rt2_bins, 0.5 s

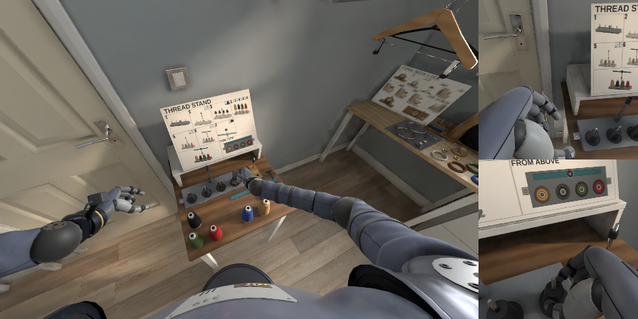R 579 -34 53, 21 54 -81, 94 -35 1, 14, tips 15 26 124, 15 66 126, 6 45 63, -10 43 56, -22 42 51. L 391 286 271, 28 -50 -82, -87 -50 1, 27, tips 15 -18 124, 15 -76 125, 6 -43 74, -10 -40 66, -21 -40 59. Base. Camera 126 -8 766, 63 -7 -77, -10 -99 0

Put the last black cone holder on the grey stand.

0 128 127 132 128 128 128 210 127 117 130 126 140 131 128 128 128 128 128 128 128 128 128 128 128 128 128 128 128 184 128 128 128 128 128 128 128 128 128 128 128 128 128 128 128 128 128 128
